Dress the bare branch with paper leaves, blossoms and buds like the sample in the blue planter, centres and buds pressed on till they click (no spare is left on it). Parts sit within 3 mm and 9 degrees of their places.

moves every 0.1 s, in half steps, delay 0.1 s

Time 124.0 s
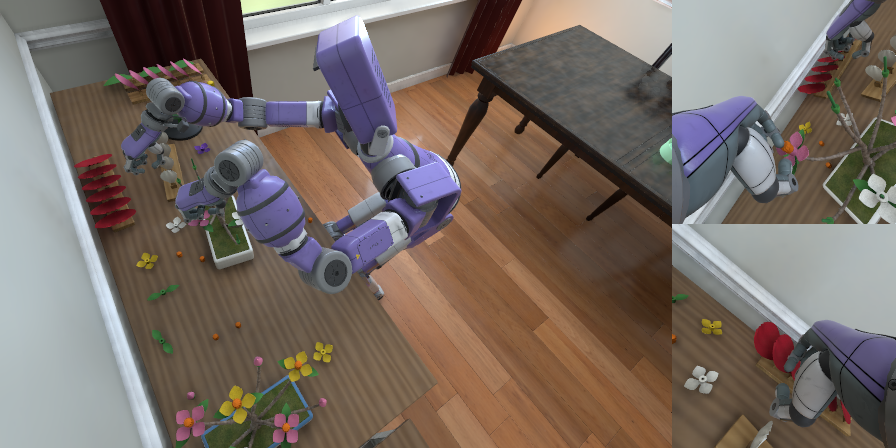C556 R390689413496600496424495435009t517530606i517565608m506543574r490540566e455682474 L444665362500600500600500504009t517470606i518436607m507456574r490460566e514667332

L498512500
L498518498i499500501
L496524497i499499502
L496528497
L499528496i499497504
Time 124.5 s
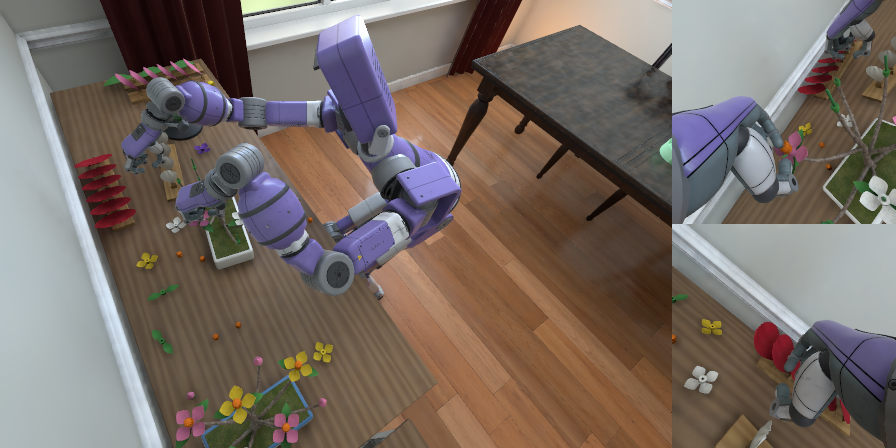C556 R390689413496600496424495435009t517530606i517565608m506543574r490540566e455682474 L443666362498600500600502504008t517470606i518438604m507456574r490460566e515667330

Li498496506
Li498496507
Li498495508
L501522496t500502500i498493508
L501506496i498492508
L499490496i497491508
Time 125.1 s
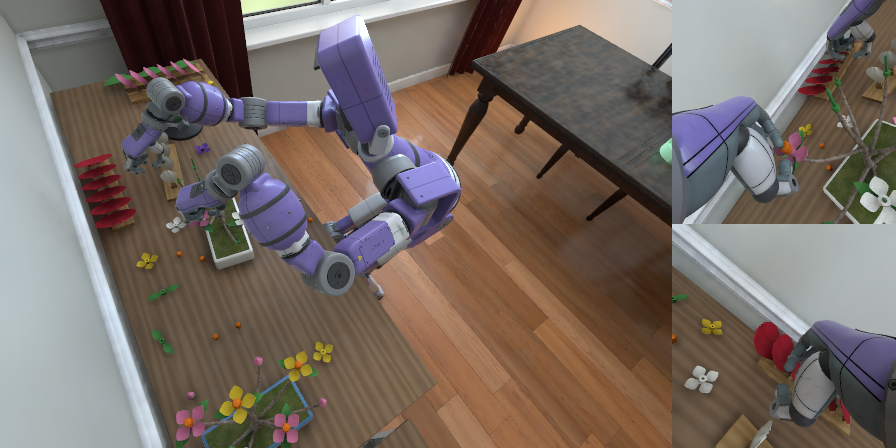C556 R390689413496600496424495435009t517530606i517565608m506543574r490540566e455682474 L443666362498600500600502504009t517471606i518438606m507456574r490460566e515668330

L498484487498492498500i497491506
L499488475500482500500e510478492
L501500453500474502500i501502497e526482475
L504514431500468502500i501505495
L503528415500464502500i501505496
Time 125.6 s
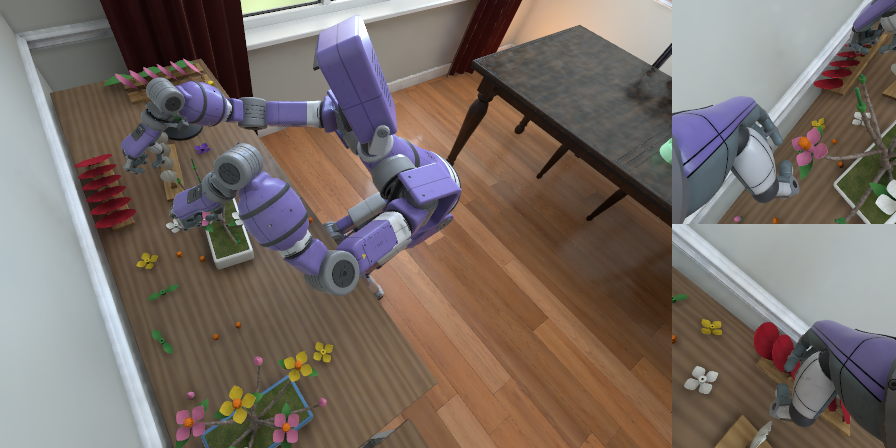C556 R390689413496600496424495435009t517530606i517565608m506543574r490540566e455682474 L443664354498600500598502519014t518472606i517431611m507456574r490460566e517663328

L503536407500464502500
L505542407498466502500
L505546405498466502500
L503548405498466502500
L503548407498466502500e529518479
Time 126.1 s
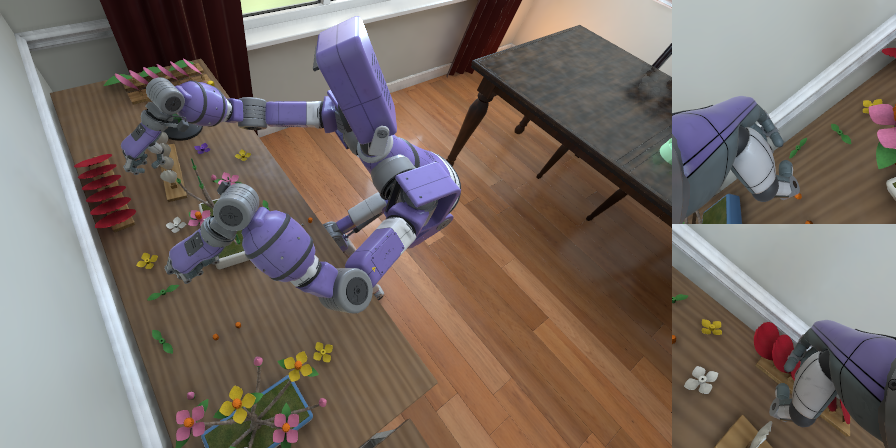C556 R390689413496600496424495435009t517530606i517565608m506543574r490540566e454682474 L444675329497600498587503549012t518472606i517434608m507456574r490460566e525669321

L502550409498466502500
L502552409498466502500
L502554409498466502500
L504554411498466502500
L503556413497466504500
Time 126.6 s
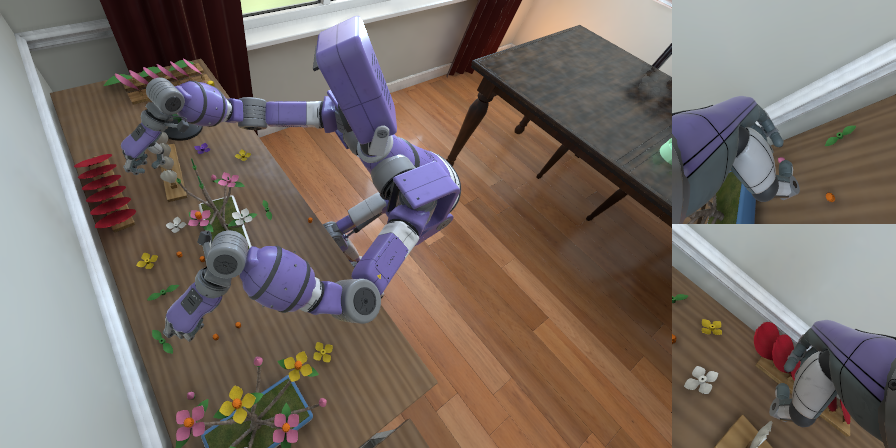C556 R390689413496600496424495435009t517530606i517565608m506543574r490540566e454682474 L445689303497600496567505574012t518472606i517434608m507456574r490460566e530674317

L503558417498466502500
L502564421498466502500
L501566425498466502500
L501568435496466501500
L501570447496466501500
